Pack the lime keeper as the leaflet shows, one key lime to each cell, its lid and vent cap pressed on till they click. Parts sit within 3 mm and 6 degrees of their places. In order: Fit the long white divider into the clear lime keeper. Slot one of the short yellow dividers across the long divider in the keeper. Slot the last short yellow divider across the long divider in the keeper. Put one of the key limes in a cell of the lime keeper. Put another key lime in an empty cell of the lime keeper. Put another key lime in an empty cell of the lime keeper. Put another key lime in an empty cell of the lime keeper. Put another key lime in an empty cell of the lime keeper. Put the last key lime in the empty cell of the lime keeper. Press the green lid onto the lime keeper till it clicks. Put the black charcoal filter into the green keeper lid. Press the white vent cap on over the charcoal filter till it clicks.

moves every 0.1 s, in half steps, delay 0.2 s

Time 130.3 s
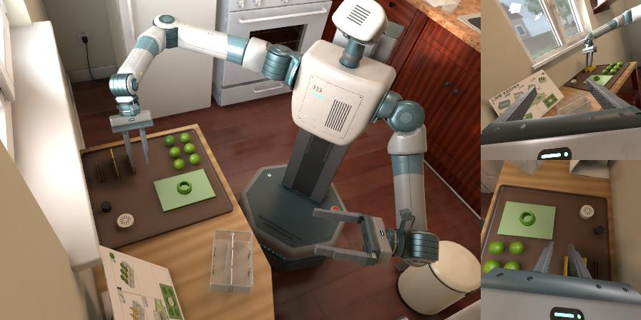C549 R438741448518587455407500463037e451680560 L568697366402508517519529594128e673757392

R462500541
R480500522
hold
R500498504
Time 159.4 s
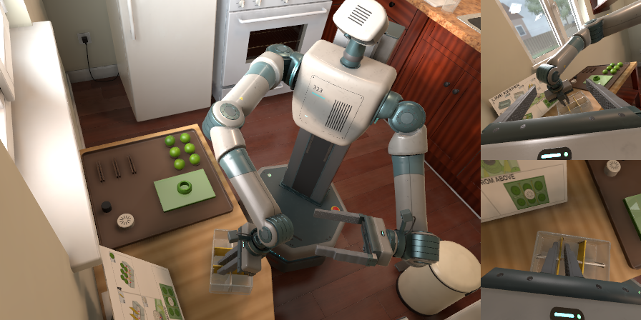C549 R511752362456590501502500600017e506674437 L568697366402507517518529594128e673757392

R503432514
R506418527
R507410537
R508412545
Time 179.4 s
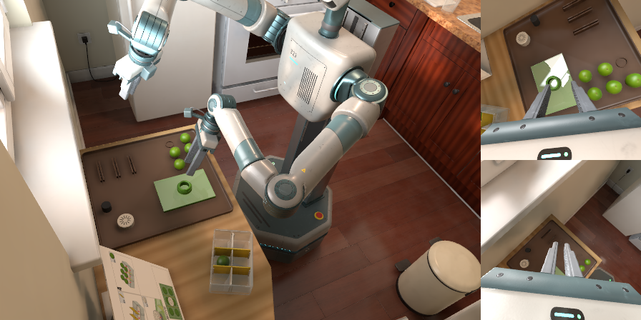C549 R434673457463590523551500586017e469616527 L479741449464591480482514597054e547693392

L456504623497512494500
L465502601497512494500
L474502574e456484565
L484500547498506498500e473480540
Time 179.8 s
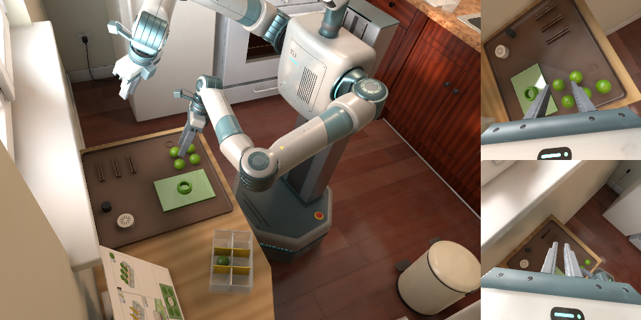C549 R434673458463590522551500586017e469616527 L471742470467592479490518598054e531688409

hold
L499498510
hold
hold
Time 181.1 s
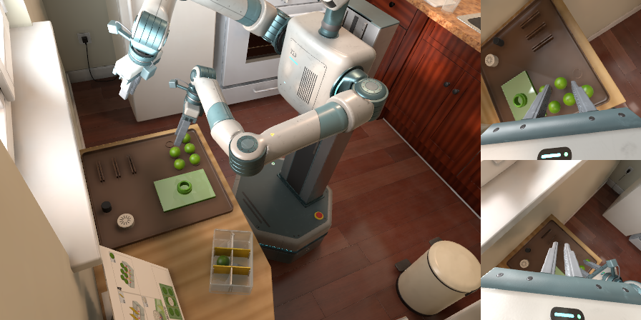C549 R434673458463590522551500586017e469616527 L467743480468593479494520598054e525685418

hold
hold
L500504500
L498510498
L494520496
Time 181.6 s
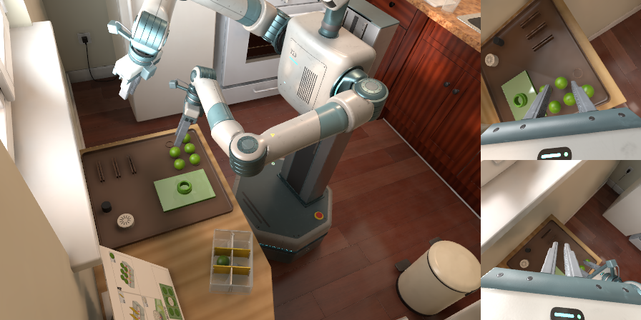C549 R434673458463590522551500586017e469616527 L467743480468593479494520598054e525685418

L491528493502500500500
L489538491
L487542489
L489542489500500500500
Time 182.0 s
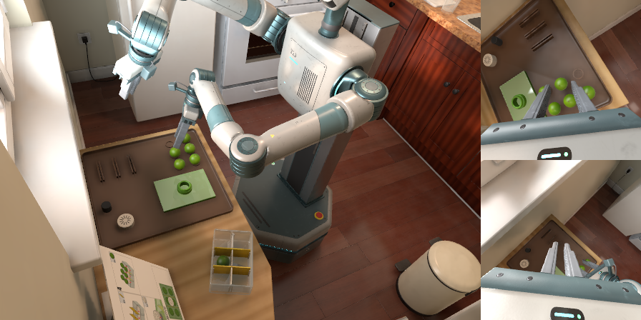C549 R434673458463590522551500586017e469616527 L466746479469593480494520598054e526687418

L489538491
L493528493
L494520496
hold
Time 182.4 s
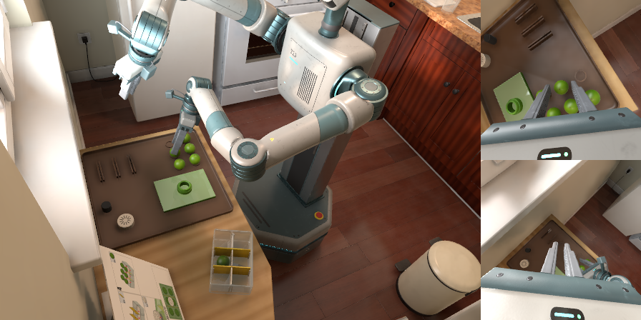C549 R434674457463590522551500586017e469616527 L464753477469593480494519598054e527691417

hold
hold
L502498500500500500481
hold
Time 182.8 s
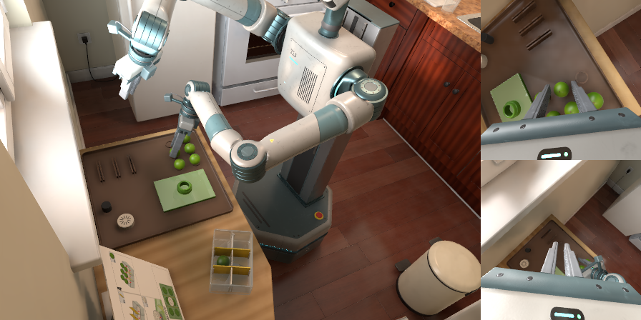C549 R434673458463590522551500586017e469616527 L463755477469593480494519598054e527692417

hold
hold
hold
hold
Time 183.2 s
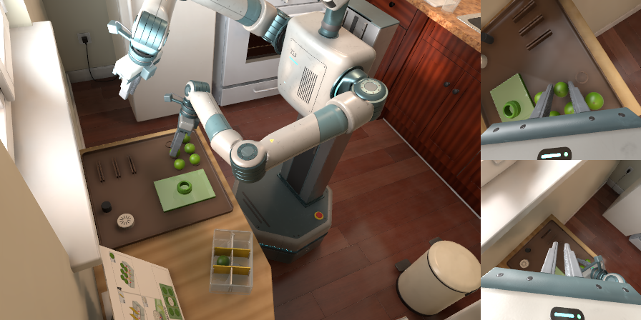C549 R434673458463590522551500586017e469616527 L463755477469593480495519598038e527692417

L502488500
L504478500
L509460491502498500500
L516448477502496502500
L528440454502494502500
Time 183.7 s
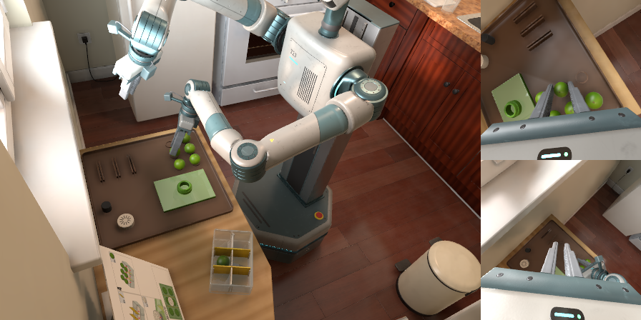C549 R434674458463590522551500586017e469616527 L463754477469593480495519598038e527692417

L542440431502492504500
L554448408504488504500
L563456393506486504500
L570464383505484506500
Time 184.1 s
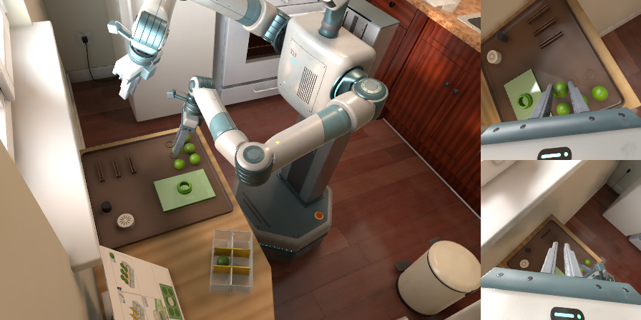C549 R434673458463590522551500586017e469616527 L467745469468593480491518598038e530687411

L572472380505484506500
L574476378503484506500
L574478378503484506500
L573480378503484506500
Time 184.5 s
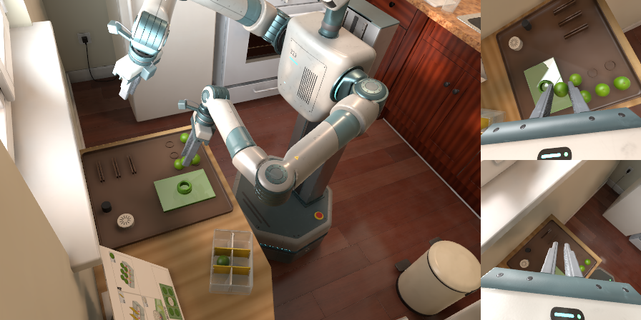C549 R434674457463590522551500586017e469616527 L478740451466592481482514597038e543686394

L573482378503482506500e624488414
L573486378503482506500
L574486378503484506500
L574488378503484506500
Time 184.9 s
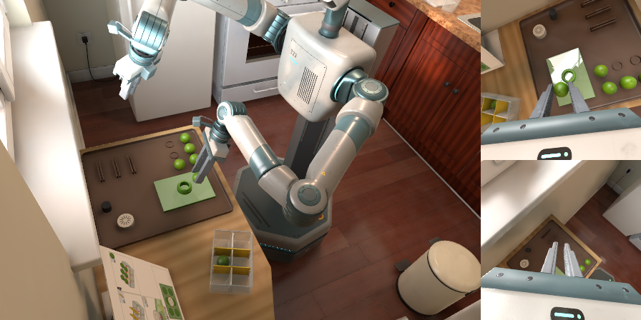C549 R434673457463590522551500586017e469616527 L489737431464591480473511596038e561685379

L575490376503484506500
L573494378503484508500
L573496378503484508500e650492462
L573498378501482508500
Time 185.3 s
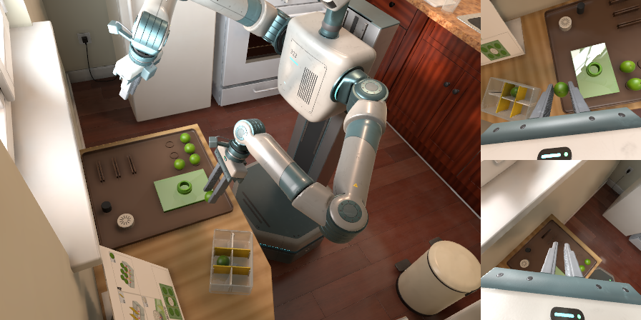C549 R435673457463590522551500586017e469616527 L501735411463590479464507593038e583684368

L573500378501482508500
L574504378501482508500
L572506380501484508500
L568512387501486508500
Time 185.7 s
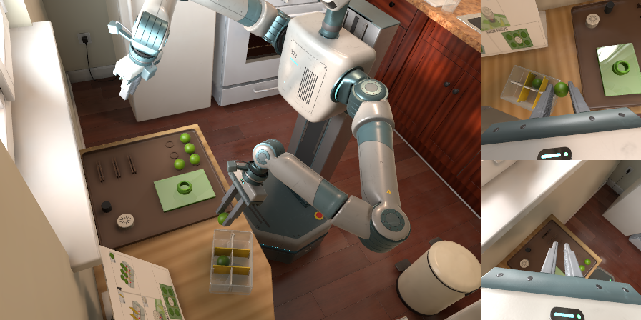C549 R435673457463590523551500586017e469616527 L511735394461589477457504590038e607682363

L561518401501486506500e604492507
L547526422e580496507
L535532445500492504500e556498507
L521534470
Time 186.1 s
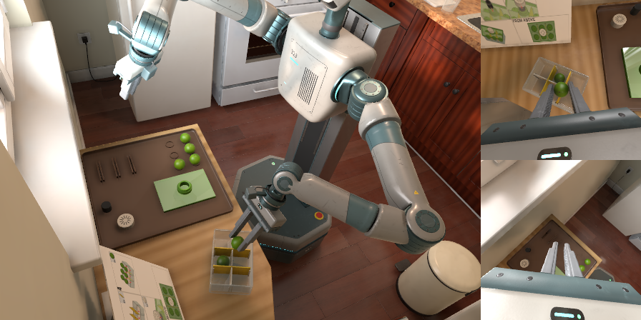C549 R435673457463590523551500586017e469616527 L522738373459588475448501586038e628682363

L509534487
L504528498
L502520502
L500508502500500500500
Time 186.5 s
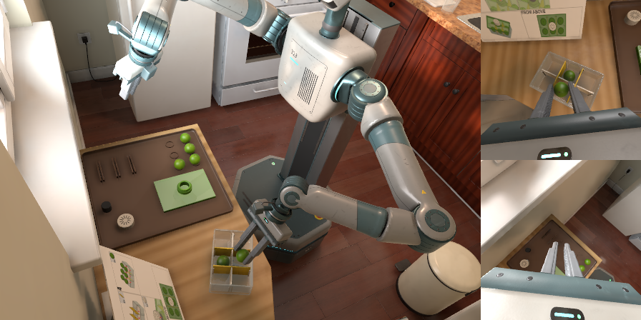C549 R435673457463590523551500586017e469616527 L526744368458587474446500584038e636682364

hold
hold
hold
L502498502
hold
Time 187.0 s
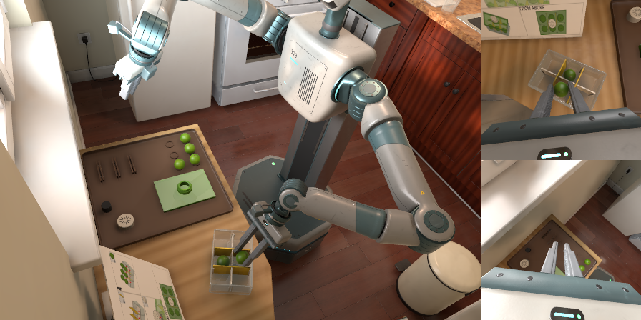C549 R435673457463590523551500586017e469616527 L526746368458587474446500584038e636683364

hold
hold
hold
L499496506
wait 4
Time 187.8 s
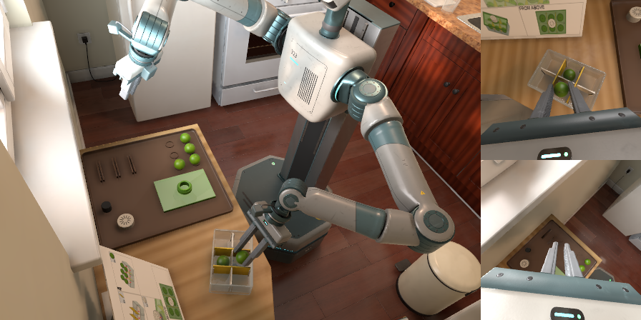C549 R435673457463590523551500586017e469616527 L526746368458587474446500584038e636683364

L500498502500500500512
hold
hold
hold
L500492502
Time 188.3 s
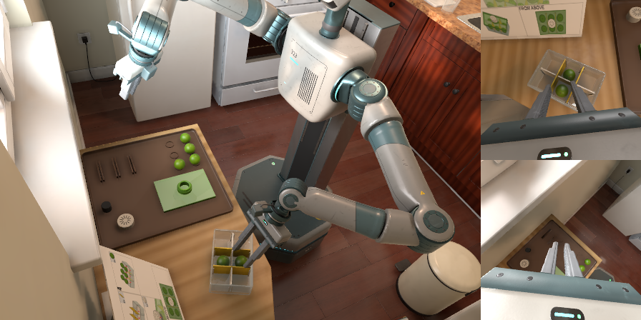C549 R435673457463590523551500586017e469616527 L526746368458587474446500584050e636683364

L500484504
L497472510
L492462521498502498500
L480460543
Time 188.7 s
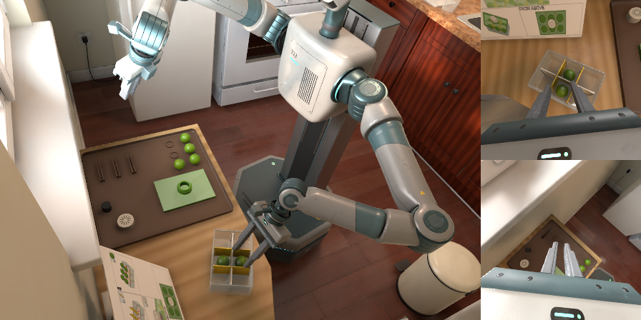C549 R435673457463590523551500586017e469616527 L525745368459587474446500584050e635683364

L466464565496504496500
L454476590494506496500
L445488608494508496500e384516496
L440496617492508495503e367516501
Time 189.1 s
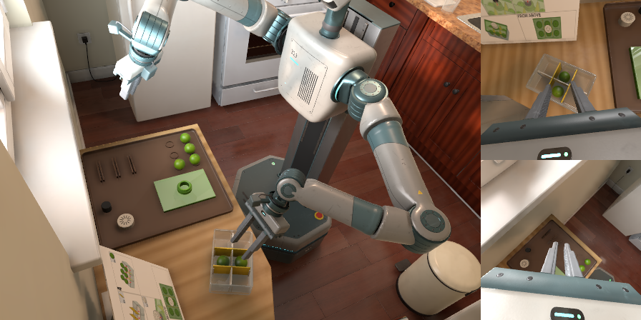C549 R435673457463590523551500586017e469616527 L523740373459587474447501585050e631682363

L437500623493510493500
L437502625493510493500
L435502627493510493500
L437504627492508495500
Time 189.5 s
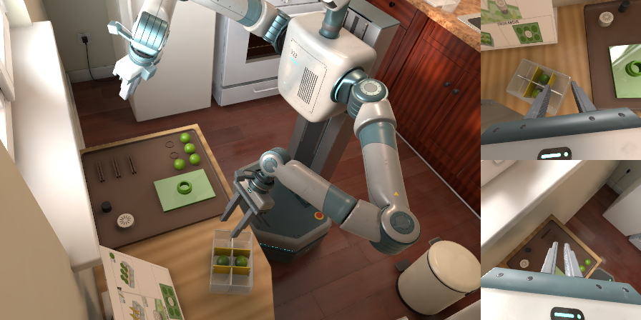C549 R435673457463590523551500586017e469616527 L514739390460588472451506587053e611684363

L437504627492508495500e344518547
L437504625492508495500e345512557
L435502625492510495500e348508567
L437502627493510493500e351492572
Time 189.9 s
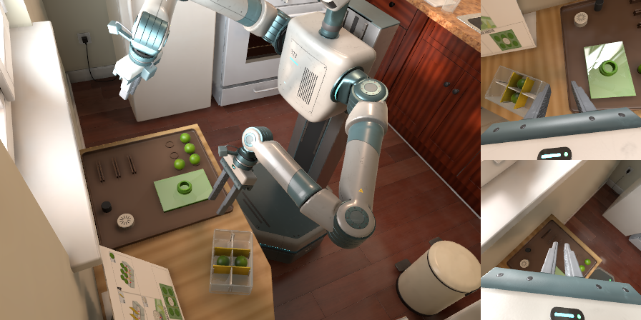C549 R435673457463590523551500586017e469616527 L504740410462588470456511589053e586688368

L437502627492510495500e355468578
L437504627492510495500e358442584
L437504625492508495500e366444593
L437502625492508495500e373436600
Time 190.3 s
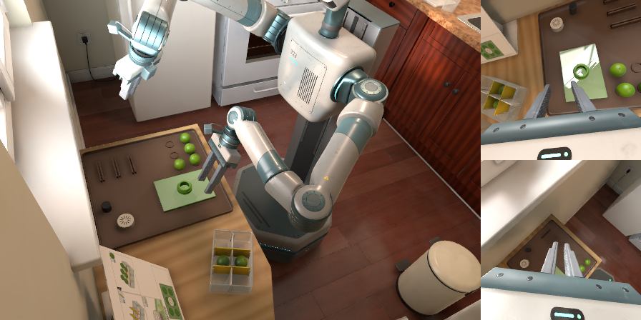C549 R434673457463590523551500586017e469616527 L493740430463588469461516591053e562687379

L437502623492508495500e385452605
L440502617494510496500e398472610
L447502610494508496500e415492603
L456502591496508498500e437494583
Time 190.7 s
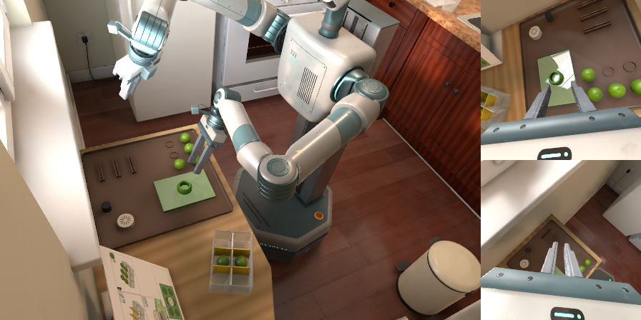C549 R434674457463590523551500586017e469616527 L483741450464587466465521591053e541678395

L468502568496506498500e452488568
L480500543e473486540
Le486490521
L497498510
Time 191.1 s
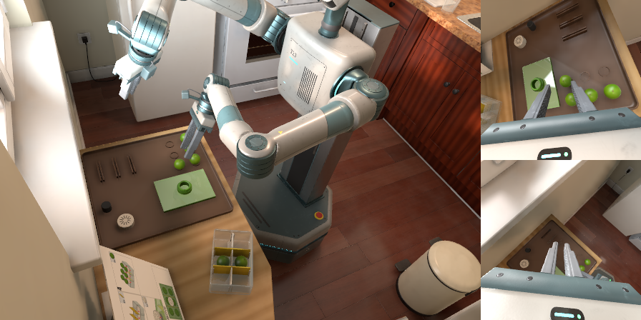C549 R434673458463590522551500586017e469616527 L476742464465587465469524592053e529675410

hold
hold
hold
hold
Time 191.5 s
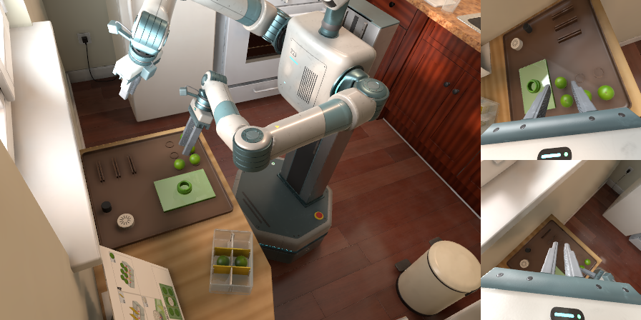C549 R434674458463590522551500586017e469616527 L474742468465587465470525592053e527674413

hold
hold
hold
L504498498
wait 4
L500504498
L498512496
L493522489
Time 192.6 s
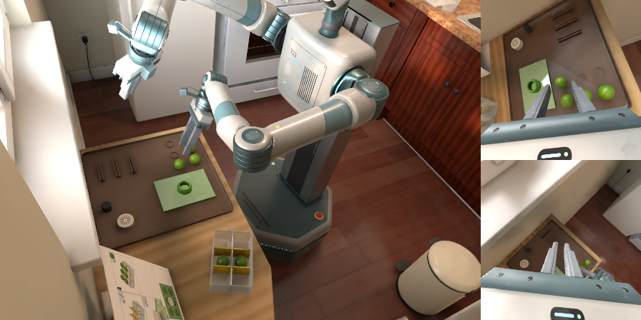C549 R434673457463590522551500586017e469616527 L474742467465587465470525592053e527674412

L489532485
L486540481
L484546481
L485544483
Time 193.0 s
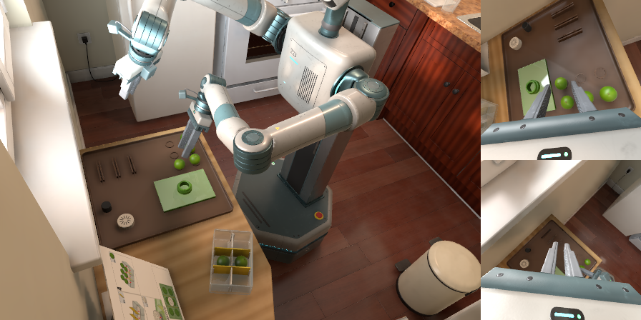C549 R434673458463590522551500586017e469616527 L473745466465587465470525592053e527676412

L485540485
L489530489
L493520493
L496510496
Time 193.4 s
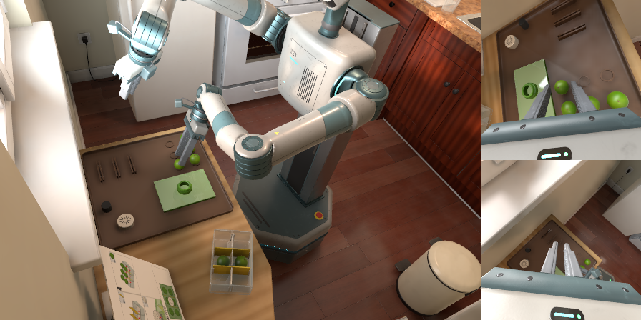C549 R434674457463590522551500586017e469616527 L470752463465587465470525592053e528680411

L500504498
hold
L502498500500500500482
L502498500
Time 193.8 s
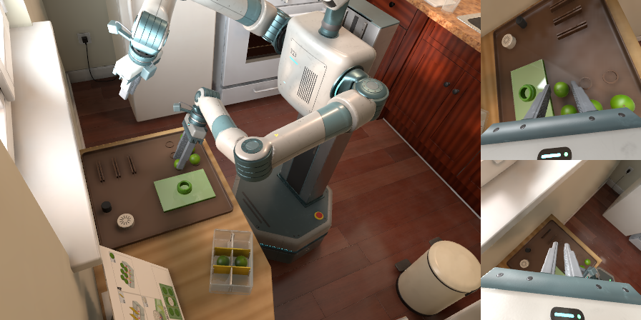C549 R434673457463590522551500586017e469616527 L469755462465587465470525592053e529682411

hold
hold
hold
hold
L502490500500500500497
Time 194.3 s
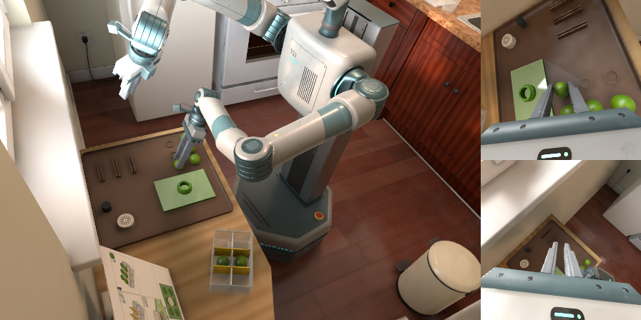C549 R434673457463590522551500586017e469616527 L469755462465587465470525592037e529682411

L504480494
L512464481502498500500
L523456464504494500500
L537452437506490501500e544468435
L549454414508488501500
